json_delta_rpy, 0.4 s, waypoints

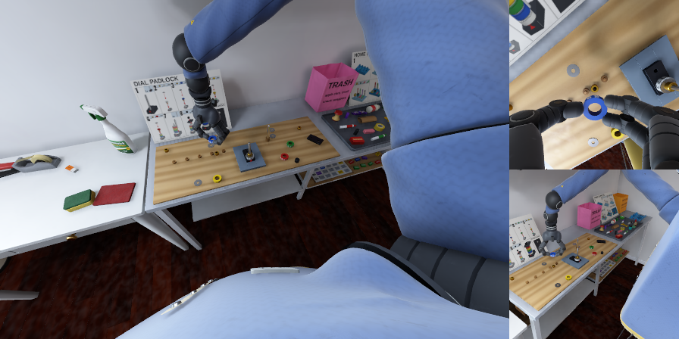R 731 47 109, 0 1 -100, -55 -83 -1, 28, tips 0 -27 158, 15 24 160, -15 24 160. Base. Camera 130 -18 637, 59 -13 -79, -21 -98 0

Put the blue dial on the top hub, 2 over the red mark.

{"arm": {"position": {"x": -26.1, "y": -55.2, "z": 22.5}, "rotation": {"roll": -0.2, "pitch": 0.1, "yaw": 32.3}, "grip": 0.09, "thumb": {"thumb_x": 0.0, "thumb_y": 2.4, "thumb_z": -0.6}, "index": {"index_x": 0.0, "index_y": -2.0, "index_z": -0.5}, "middle": {"middle_x": 0.0, "middle_y": -2.8, "middle_z": -1.2}}}
